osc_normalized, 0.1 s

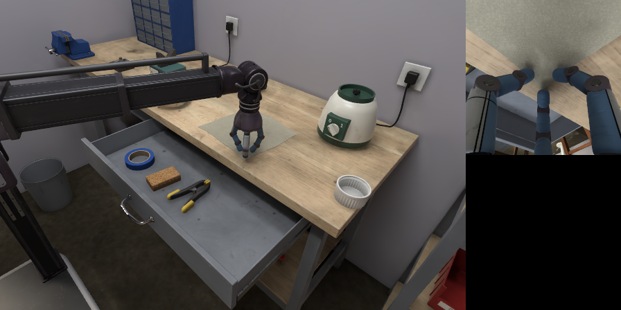R 385 781 177, 0 0 -100, 99 15 0, 28, tips 0 -22 147, 19 11 147, -19 11 146. Camera 863 206 727, -54 58 -61, 72 70 3

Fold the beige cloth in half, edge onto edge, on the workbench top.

[0.000, 0.001, -0.014, 0.000, 0.000, 0.000, 0.61, 0.000, 0.000, 0.000, 0.000, 0.000, 0.000, 0.000, 0.000, 0.000]
